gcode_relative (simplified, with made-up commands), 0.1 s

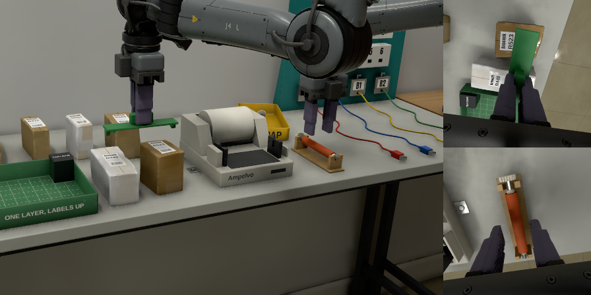R 266 -142 75, 0 -1 -100, -41 -91 1, 38. L 415 257 153, 0 0 -100, -91 41 0, 11. Base. Camera -364 1026 510, 57 -74 -35, -78 -62 6

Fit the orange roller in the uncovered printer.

T1 G91 G1 X-0.8 Y0.0 Z-0.2 A-0.2 B-0.1 C0.1 S37.7
T2 G91 G1 X0.0 Y0.0 Z0.0 A0.0 B0.0 C0.0 S0.0
